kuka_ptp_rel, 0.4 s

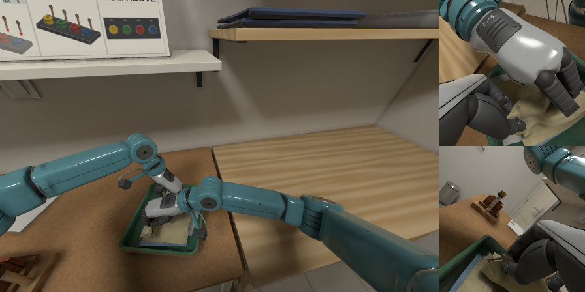R joints 57 17 -70 101 58 -38 -10, 433 136 68, 8 43 -90, 17 89 43, 0, tips 15 42 122, 21 57 125, 5 54 125. L joints 90 27 -88 87 89 -76 -41, 510 109 69, 7 39 -92, 17 90 40, 0, tips 16 -35 125, 21 -48 125, 3 -46 125. Torso joints 229. Base. Head -12 38. Camera 186 -18 535, 77 -16 -62, -21 -98 0

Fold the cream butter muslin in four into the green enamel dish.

R: PTP_REL {A1 -1.96, A2 3.14, A3 -0.22, A4 1.63, A5 1.33, A6 3.03, A7 -2.60}
L: PTP_REL {A1 -0.44, A2 -2.73, A3 -1.30, A4 -0.59, A5 -2.24, A6 -0.03, A7 2.59}
